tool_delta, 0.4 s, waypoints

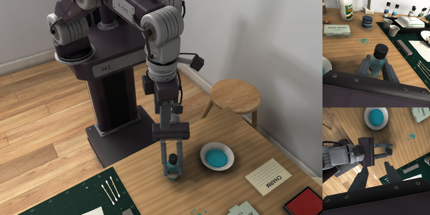R 2 517 484, 0 100 0, 26 0 -97, 47. L 34 687 421, 5 50 -86, -100 0 -6, 32. Camera 727, 0 71 71, 100 0 0

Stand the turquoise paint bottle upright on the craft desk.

R500500500500500500500 L498500501500501500532
